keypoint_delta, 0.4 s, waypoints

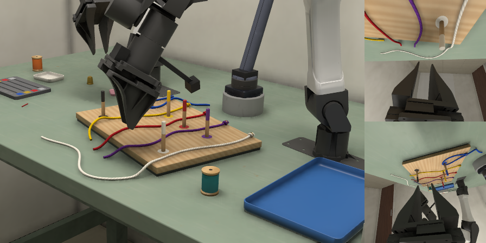R -188 287 1285, 33 77 -54, 86 0 51, 28. L -87 347 963, -49 85 -21, 41 1 -91, 28. Camera 433, 1 34 94, 100 -2 0

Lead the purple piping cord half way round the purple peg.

R488499499491499498494498492 L457521526526505490510505482
